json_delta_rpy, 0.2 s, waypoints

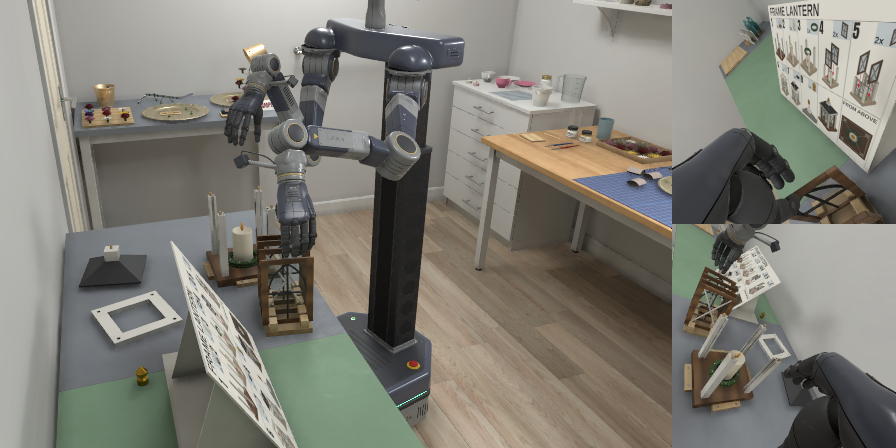R 454 -26 1139, 17 12 -98, 81 56 21, 96, tips 15 -10 124, 21 104 125, 4 104 125, -12 104 122, -27 101 104. L 633 469 1058, -2 -3 -100, -42 -91 3, 13, tips 15 -33 124, 21 -60 125, 4 -61 125, -12 -61 122, -28 -64 110. Base. Camera 1233 1448 1647, -54 -73 -42, -81 59 2

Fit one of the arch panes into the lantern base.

{"right": {"position": {"x": 0.0, "y": 0.3, "z": 0.0}, "grip": 0.99, "thumb": {"thumb_x": 0.1, "thumb_y": 0.7, "thumb_z": 0.6}, "index": {"index_x": 0.1, "index_y": -0.3, "index_z": -0.2}, "ring": {"ring_x": 0.1, "ring_y": 0.4, "ring_z": -0.1}, "little": {"little_x": -0.3, "little_y": 2.0, "little_z": -0.5}}, "left": {"position": {"x": 0.8, "y": -1.7, "z": -14.2}, "rotation": {"roll": -0.2, "pitch": -0.6, "yaw": 0.0}, "thumb": {"thumb_x": -0.2, "thumb_y": 0.3, "thumb_z": 0.1}, "index": {"index_x": 0.0, "index_y": -0.1, "index_z": 0.0}, "middle": {"middle_x": 0.0, "middle_y": -0.2, "middle_z": 0.1}, "ring": {"ring_x": 0.0, "ring_y": 0.1, "ring_z": 0.0}, "little": {"little_x": 0.2, "little_y": -0.1, "little_z": 0.0}}, "base": {"forward": 0.1, "left": 0.1, "turn_left": 0.0}}
